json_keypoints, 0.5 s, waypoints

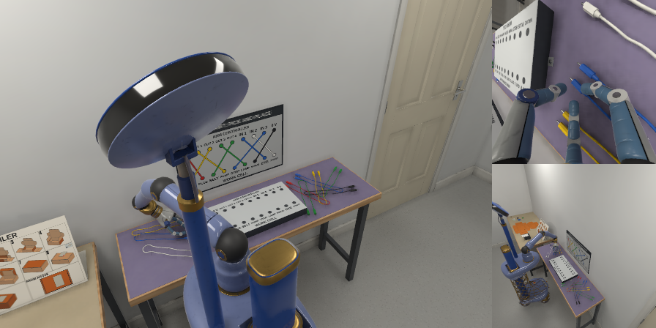R 520 -1 37, -41 -57 -71, 42 57 -71, 26, tips 0 -22 147, 18 10 146, -18 10 146. Base. Camera -584 340 1157, 69 -45 -57, -58 -81 -6
{"arm": {"points": [568.8, 67.6, 121.6, 509.8, -14.6, 53.0, 529.4, 11.8, 20.3], "thumb": [0.0, -21.6, 146.6], "index": [18.3, 10.4, 146.4], "middle": [-18.3, 10.4, 146.5]}, "base": [0.0, 0.0, 0.000]}

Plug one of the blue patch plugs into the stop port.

{"arm": {"points": [561.4, 56.8, 103.1, 502.3, -25.4, 34.6, 522.1, 1.3, 1.5], "thumb": [0.0, -21.4, 146.2], "index": [18.7, 10.5, 146.4], "middle": [-18.7, 10.5, 146.4]}}
